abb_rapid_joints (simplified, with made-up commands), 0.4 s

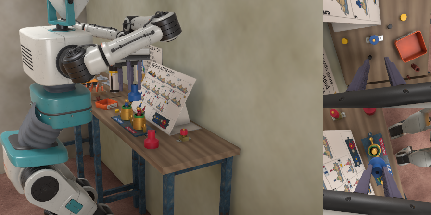R joints 113 19 -96 110 -68 85 -154, 348 -26 179, 0 -1 -100, -89 45 0, 28. L joints 102 58 -107 102 95 -82 133, 459 303 78, 0 0 -100, -100 2 0, 43. Torso joints 253. Base. Camera -354 -1477 629, 47 82 -32, 87 -50 0
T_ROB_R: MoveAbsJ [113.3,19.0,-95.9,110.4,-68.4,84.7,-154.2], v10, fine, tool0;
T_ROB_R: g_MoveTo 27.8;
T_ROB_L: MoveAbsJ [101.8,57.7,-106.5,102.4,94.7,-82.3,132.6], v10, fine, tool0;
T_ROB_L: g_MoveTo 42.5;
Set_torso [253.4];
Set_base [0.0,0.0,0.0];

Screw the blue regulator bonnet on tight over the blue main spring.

T_ROB_R: MoveAbsJ [110.4,4.8,-94.8,99.2,-70.3,83.9,-163.1], v300, fine, tool0;
T_ROB_R: g_MoveTo 18.0;
T_ROB_L: MoveAbsJ [101.8,57.5,-106.6,102.6,94.4,-82.4,132.6], v10, fine, tool0;
Set_torso [254.4];
